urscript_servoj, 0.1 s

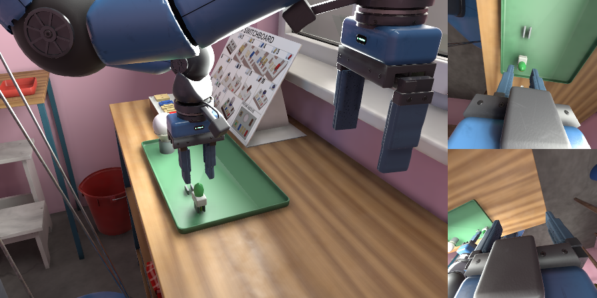R joints 9 26 89 0 -114 -9, 570 -295 279, 0 0 -100, 0 -100 0, 94. L joints -37 8 81 0 -89 139, 399 -26 91, 0 1 -100, 98 19 0, 36. Torso joints 831. Base. Camera 356 -625 457, 14 87 -46, 99 -17 -2
servoj([0.1601, 0.4516, 1.5462, -0.0001, -1.9981, -0.1601]) # right
rq_move(0) # right
servoj([-0.6523, 0.1332, 1.4101, -0.0070, -1.5495, 2.4177]) # left
rq_move(157) # left
set_torso([0.831])
set_base([0.000, 0.000, 0.0000])

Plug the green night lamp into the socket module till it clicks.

servoj([-0.6516, 0.1339, 1.4053, -0.0067, -1.5455, 2.4257]) # left
